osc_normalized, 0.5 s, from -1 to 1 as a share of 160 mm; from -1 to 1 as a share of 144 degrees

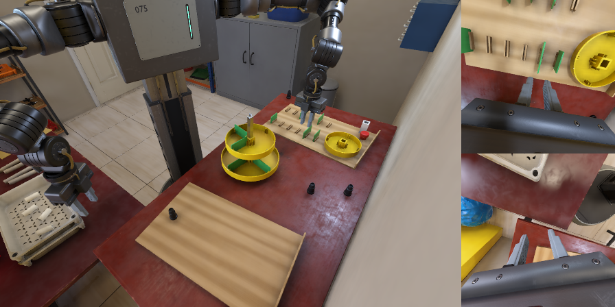R 384 -405 140, 0 0 -100, -81 59 0, 40. L 385 434 102, 0 0 -100, 95 30 0, 22. Base. Camera 938 -217 679, -65 34 -68, 50 87 -5

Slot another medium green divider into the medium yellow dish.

[0.000, 0.000, 0.000, 0.000, 0.000, 0.000, 0.27, -0.055, 0.122, -0.115, 0.000, -0.002, 0.003, 0.60, 0.000, 0.000, 0.000]
